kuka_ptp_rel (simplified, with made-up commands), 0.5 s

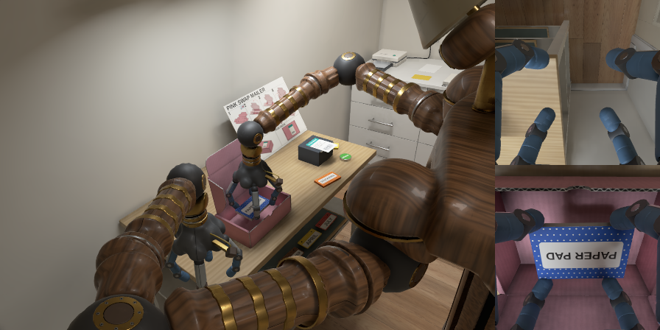R joints 25 100 -103 106 93 -74 33, 640 -11 882, 6 0 -100, 69 73 4, 105, tips 0 -62 179, 62 -1 179, -1 63 179, -63 2 178. L joints 80 108 -90 135 103 -77 8, 473 352 977, 0 0 -100, -70 71 0, 93, tips 0 56 179, 56 0 179, 0 -56 179, -56 0 179. Torso joints 225. Base. Camera -57 696 1683, 60 -59 -54, -74 -66 -10

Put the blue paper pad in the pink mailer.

R: PTP_REL {A1 -1.63, A2 -3.62, A3 -3.63, A4 -3.22, A5 -2.23, A6 2.02, A7 -1.09}
R: GRIP(89.9)
L: PTP_REL {A1 0.10, A2 0.04, A3 0.12, A4 0.01, A5 0.11, A6 -0.04, A7 -0.07}
L: GRIP(92.6)
SET_torso({t1 -0.9})
